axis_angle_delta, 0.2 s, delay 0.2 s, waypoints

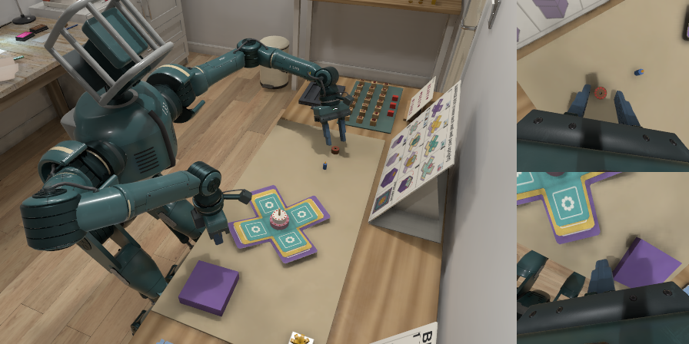R 367 -142 79, 4 4 -100, 71 -71 -1, 0. L 529 394 58, 31 -31 -90, -71 -71 0, 44. Base. Camera 724 -663 837, -31 69 -66, 92 39 -3

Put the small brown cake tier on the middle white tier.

left position: -0.1 0.1 -3.0
base: 0.0 0.0 0.0
